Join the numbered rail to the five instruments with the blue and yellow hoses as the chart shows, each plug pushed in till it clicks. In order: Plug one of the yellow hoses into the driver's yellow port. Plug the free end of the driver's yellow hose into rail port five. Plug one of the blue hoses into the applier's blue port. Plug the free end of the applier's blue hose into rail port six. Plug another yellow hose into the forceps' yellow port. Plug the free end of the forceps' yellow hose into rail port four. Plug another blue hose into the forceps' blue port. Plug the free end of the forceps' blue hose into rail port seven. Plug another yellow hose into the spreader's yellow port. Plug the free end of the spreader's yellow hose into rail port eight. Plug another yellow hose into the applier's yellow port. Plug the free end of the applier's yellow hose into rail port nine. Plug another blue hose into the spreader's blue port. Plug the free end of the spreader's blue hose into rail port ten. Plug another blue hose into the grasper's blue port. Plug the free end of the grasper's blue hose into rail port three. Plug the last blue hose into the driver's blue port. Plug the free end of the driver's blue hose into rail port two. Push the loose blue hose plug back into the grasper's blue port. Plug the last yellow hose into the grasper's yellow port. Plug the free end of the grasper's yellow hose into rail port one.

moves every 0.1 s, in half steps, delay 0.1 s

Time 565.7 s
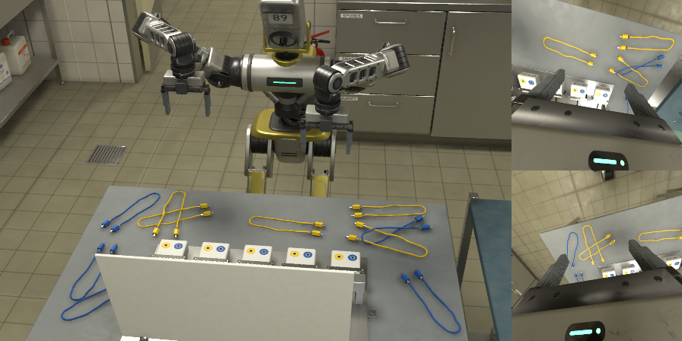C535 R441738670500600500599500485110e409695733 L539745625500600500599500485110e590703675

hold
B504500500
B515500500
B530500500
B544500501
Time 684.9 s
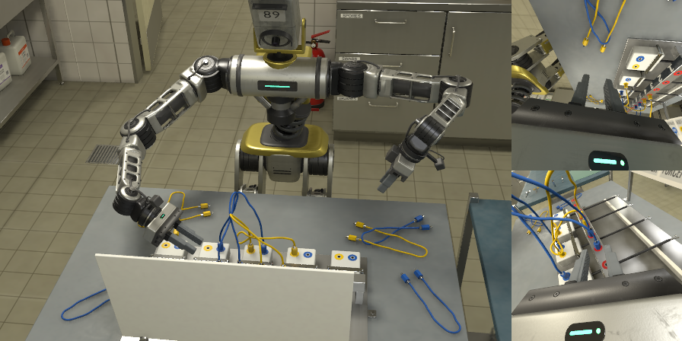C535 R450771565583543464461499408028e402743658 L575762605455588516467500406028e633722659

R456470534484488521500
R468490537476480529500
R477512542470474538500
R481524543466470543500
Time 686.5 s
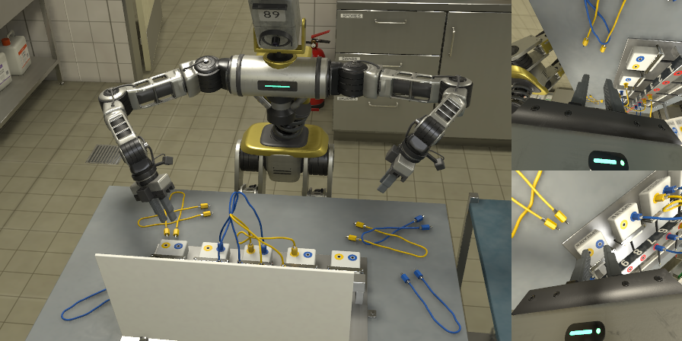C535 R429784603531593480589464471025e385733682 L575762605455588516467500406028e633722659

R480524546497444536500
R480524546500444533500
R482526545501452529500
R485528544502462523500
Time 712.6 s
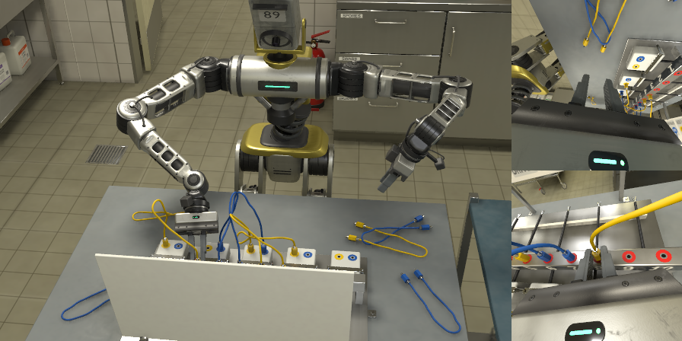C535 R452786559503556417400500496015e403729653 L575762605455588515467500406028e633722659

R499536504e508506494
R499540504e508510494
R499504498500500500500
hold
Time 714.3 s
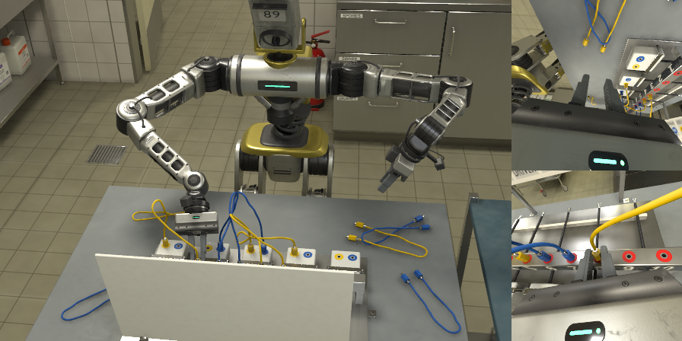C535 R452786559503555416400500496028e403730653 L575762605455588516467500406028e633722659

hold
R501498502
R499494510
R498484522
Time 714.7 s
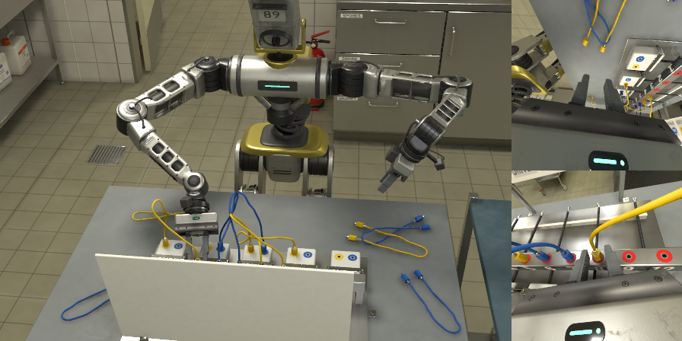C535 R452786560503555417400500496028e402730654 L575762605455588516467500406028e633722659

R498466539
R499452553e472470530
R496438563e466460537
R497426567e466458545 Le498498499
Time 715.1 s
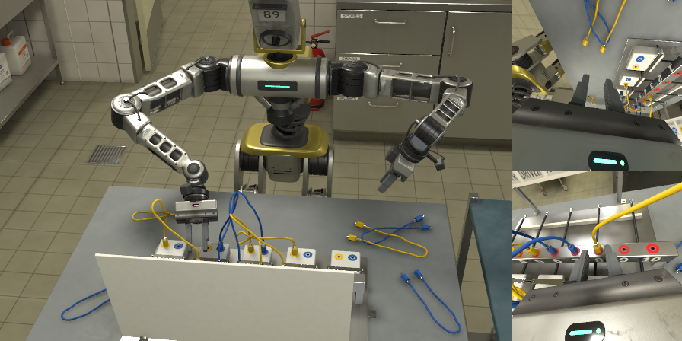C535 R452777569503555416400500496028e396724661 L575762605455588516467500406028e633722659

R497418567e467460549
R498418565502500499500e470462550
R496424563503502497500e478466546
R496436563506504491500
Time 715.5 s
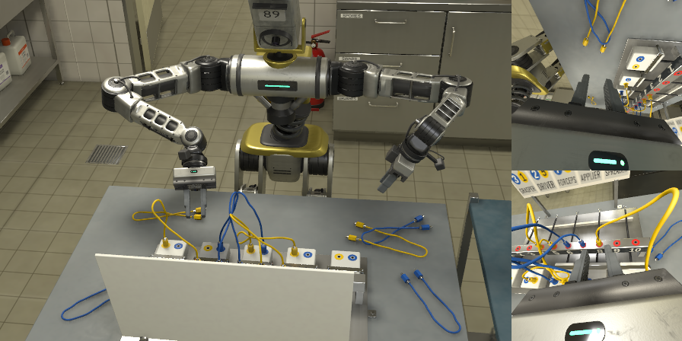C535 R451760584504555417400500496028e390716671 L575762605455588516467500406028e633722659

R495462561515506481500
R491494558524510469497
R488524555531516459500
R488544555537520452500
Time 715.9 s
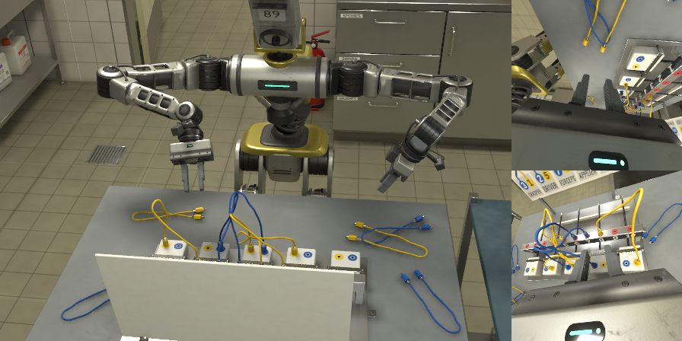C535 R449754597510565424402519503025e385715682 L575762605455588516467500406028e633721659

R488554555544524451500
R488554555547526452500
R488554555548528457500
R485554556550530459500
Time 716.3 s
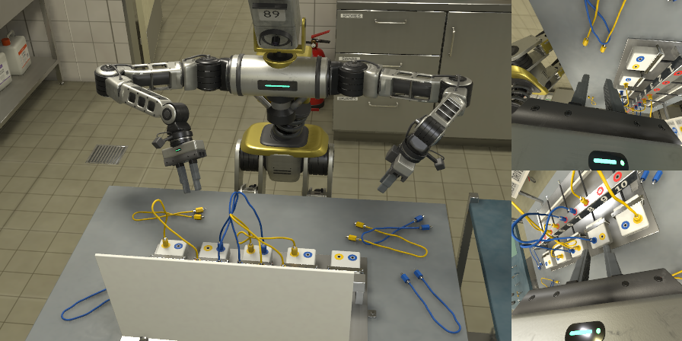C535 R447766610524580446418547532025e382719692 L575762605455588516467500406028e633721659

R485552556551530464500
R487550557554532468500
R487550557556534473500
R485550556556534475500e498502506 Le498500499
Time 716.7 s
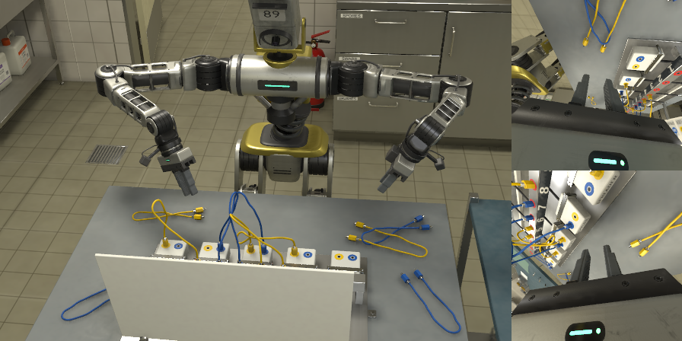C535 R444777622537589472443545569025e381722696 L575762605455588516467500406028e633721659

R485550558557534480500
R485548556557532486500
R486548554550526490500
R487546548539522492500
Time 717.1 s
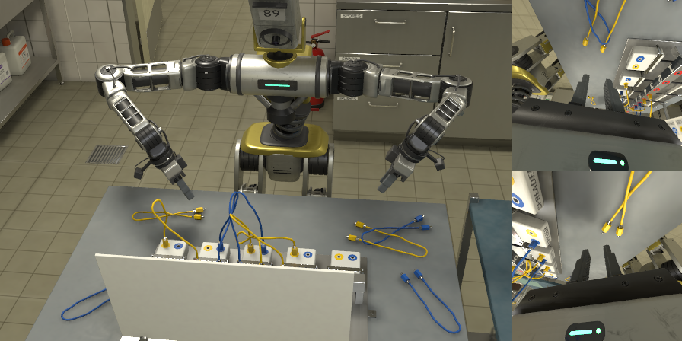C535 R441788635546589500469516594025e381723697 L575762605455588516467500406028e634721659

R492542539526514494500
R497534526515506500500
R503526513506502502500
R505520505
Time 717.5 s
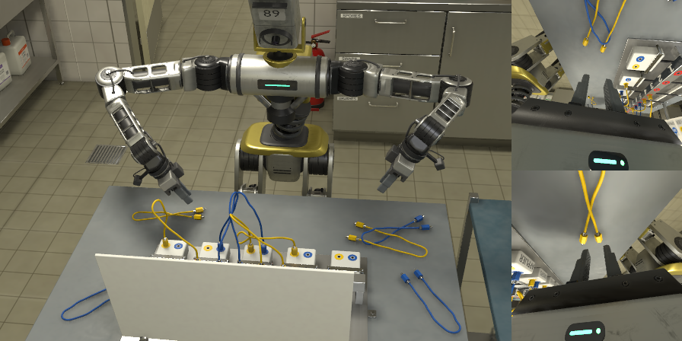C535 R439796642550586511478500598025e381725697 L575762605455588516467500406028e634721659

R504514501
R504508499
hold
hold
